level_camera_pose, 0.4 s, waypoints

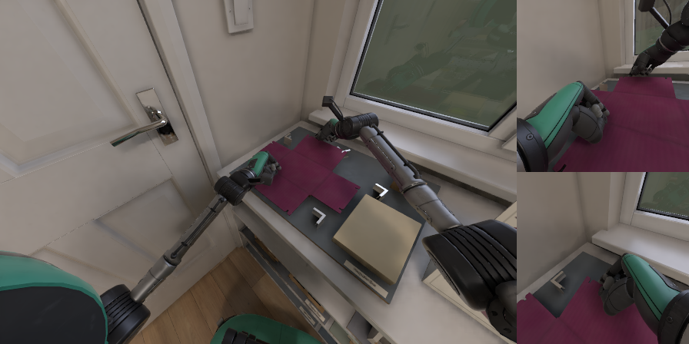R 198 402 555, -49 82 31, 52 -1 85, 0, tips 21 44 80, 17 54 126, 6 44 74, -10 40 66, -22 39 60. L 42 424 426, 62 70 34, -3 46 -89, 0, tips 21 -44 80, 17 -47 124, 6 -44 75, -10 -40 66, -22 -39 60. Base. Camera 458, -4 72 70, 100 6 0
R549600389451582531552499585000t500500500i500500500m500500500r500500500l500500500 L510606356562570534497546411000t500500500i500500500m500500500r500500500l500500500 B500500500

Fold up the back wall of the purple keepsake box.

R540590381451582530552499586000t500500499i502488496 L510608357561572534496545411000i499500500
